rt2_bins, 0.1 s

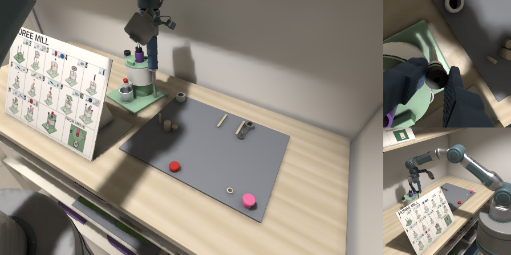R 668 172 160, -12 -11 -99, -73 -66 17, 25. Base. Camera 113 -322 546, 64 36 -68, 54 -84 6

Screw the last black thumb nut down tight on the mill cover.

0 127 130 128 128 128 82 217 128 128 128
